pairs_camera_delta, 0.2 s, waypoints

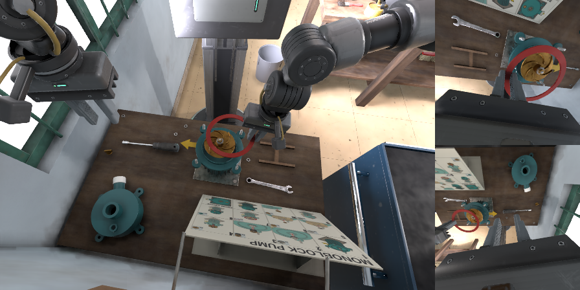R -208 -52 376, -1 45 90, -100 6 -4, 28. L 107 -25 611, -17 41 90, -97 -21 -8, 13. Base. Camera 758, 1 -45 -89

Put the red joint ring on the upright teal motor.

R: position x=+0 y=+0 z=+0 | L: position x=-26 y=+12 z=+16 rotation rx=-0.2 ry=-0.3 rz=+0.1 grip=-13 | base forward=+0 left=+0 turn_left=+0.0
